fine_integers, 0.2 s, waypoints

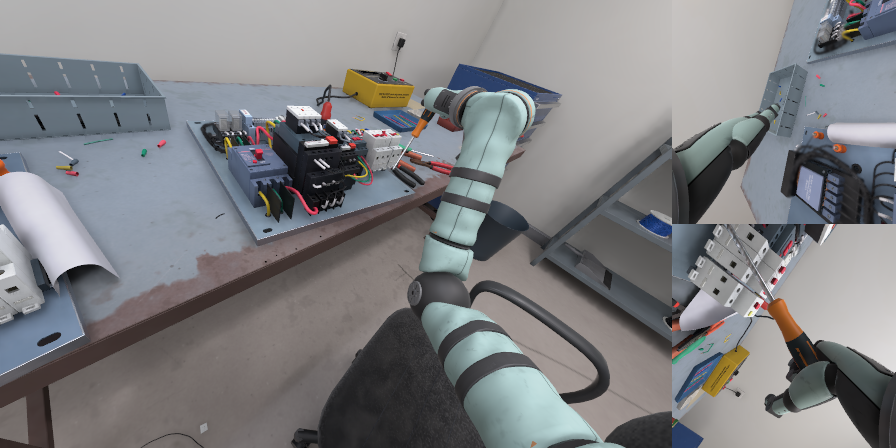R 760 -521 206, 60 -78 -17, 80 60 6, 0, tips 13 24 104, 19 34 55, 1 33 55. L 677 210 234, -4 27 -96, -98 15 8, 24, tips 47 -87 63, 22 -121 81, 4 -126 89. Base. Head -28 15. Camera 347 -44 316, 61 -45 -65, -41 -88 24
75962,-52063,20632,8335,15800,-6240,0,1259,2373,10434,1860,3443,5524,133,3260,5548,67666,20992,23357,-19243,22697,3503,2374,4685,-8702,6285,2221,-12059,8122,385,-12614,8917,0,0,0,-4898,2617

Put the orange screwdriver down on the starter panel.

75859,-55083,15988,10998,17347,-5947,104,1293,2391,10510,1884,3810,5005,234,3654,5333,67655,21001,23343,-19246,22700,3505,2425,4737,-8712,6278,2211,-12049,8084,368,-12911,8493,0,-1,-2,-4890,2643
